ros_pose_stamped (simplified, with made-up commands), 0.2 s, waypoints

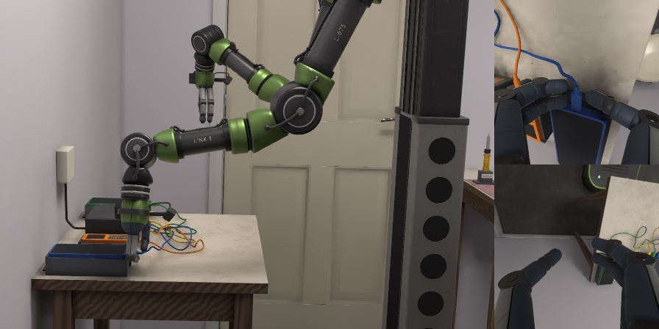R 443 -452 1082, -3 17 -99, -17 97 17, 40, tips 0 -29 145, 12 28 147, -12 28 147. L 568 232 853, -1 -37 -93, 8 93 -37, 21, tips 0 19 129, 12 -18 130, -12 -18 130. Base. Camera 393 1846 1347, -4 -98 -17, -100 3 3
right_pose: {position: {x: 0.4427, y: -0.4518, z: 1.0824}, orientation: {x: 0.088, y: -0.992, z: -0.086, w: 0.007}}
right_gripper: {position: 0.0399}
right_thumb: {thumb_x: 0.0000, thumb_y: -0.0291, thumb_z: 0.1453}
right_index: {index_x: 0.0115, index_y: 0.0280, index_z: 0.1469}
right_middle: {middle_x: -0.0115, middle_y: 0.0279, middle_z: 0.1467}
left_pose: {position: {x: 0.5677, y: 0.2324, z: 0.8525}, orientation: {x: 0.040, y: 0.981, z: -0.189, w: 0.005}}
left_gripper: {position: 0.0206}
left_thumb: {thumb_x: 0.0000, thumb_y: 0.0195, thumb_z: 0.1290}
left_index: {index_x: 0.0115, index_y: -0.0182, index_z: 0.1304}
left_middle: {middle_x: -0.0115, middle_y: -0.0183, middle_z: 0.1304}
base: {forward: 0.0000, left: 0.0000, turn_left: 0.000}

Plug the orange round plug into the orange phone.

right_pose: {position: {x: 0.4429, y: -0.4525, z: 1.0821}, orientation: {x: 0.082, y: -0.993, z: -0.086, w: 0.007}}
right_gripper: {position: 0.0403}
right_thumb: {thumb_x: 0.0000, thumb_y: -0.0294, thumb_z: 0.1452}
right_index: {index_x: 0.0115, index_y: 0.0281, index_z: 0.1469}
right_middle: {middle_x: -0.0115, middle_y: 0.0280, middle_z: 0.1466}
left_pose: {position: {x: 0.5669, y: 0.2355, z: 0.8595}, orientation: {x: 0.040, y: 0.981, z: -0.189, w: 0.005}}
left_gripper: {position: 0.0210}
left_thumb: {thumb_x: 0.0000, thumb_y: 0.0193, thumb_z: 0.1289}
left_index: {index_x: 0.0115, index_y: -0.0175, index_z: 0.1304}
left_middle: {middle_x: -0.0115, middle_y: -0.0189, middle_z: 0.1303}
base: {forward: -0.0002, left: -0.0003, turn_left: 0.000}
